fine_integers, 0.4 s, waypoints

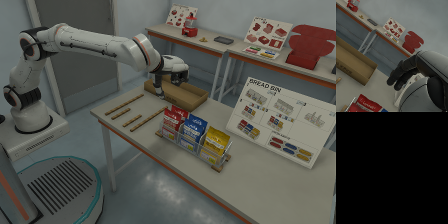R 397 -588 303, 30 2 -95, 95 2 30, 70, tips 21 21 177, 34 112 178, 9 113 178, -14 57 93, -30 56 84. Base. Camera -215 -1015 723, 67 46 -59, 61 -79 7
39681,-58799,30309,20460,20887,3370,7030,2149,2074,17654,3383,11212,17769,928,11256,17820,-1379,5704,9348,-3023,5584,8436,0,0,0

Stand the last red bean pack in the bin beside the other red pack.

39104,-58784,31848,20476,20931,3411,7045,2153,2058,17654,3381,11231,17770,925,11263,17816,-1382,5705,9336,-2992,5588,8442,-18,-17,0
